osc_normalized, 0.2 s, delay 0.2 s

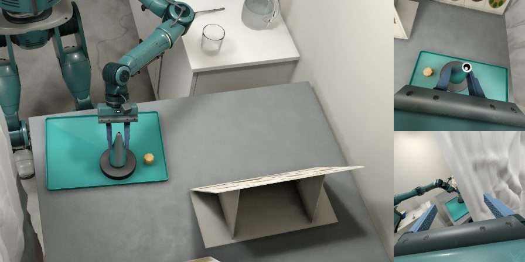R 358 -324 290, 57 82 -7, 80 -57 -17, 110. L 590 132 114, 59 -13 -80, -22 -98 0, 36. Base. Camera 1453 -144 1530, -49 30 -82, 35 93 13

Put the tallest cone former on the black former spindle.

[0.000, 0.000, 0.000, 0.000, 0.000, 0.000, -1.00, -0.001, 0.000, -0.012, 0.000, 0.000, 0.000, 0.52, 0.000, 0.000, 0.000]
